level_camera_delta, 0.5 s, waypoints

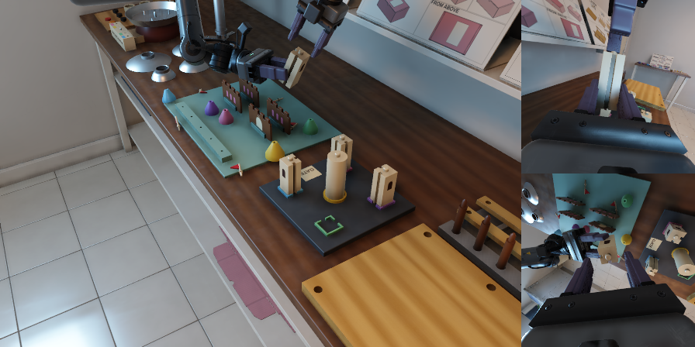R 85 434 1042, -34 91 25, 74 42 -53, 57. L 46 517 1072, 81 -8 -58, -58 0 -81, 35. Base. Camera 748, -2 61 79, 100 4 0

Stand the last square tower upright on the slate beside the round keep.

R488536510498498498500 L500500500500500500494 B500500500
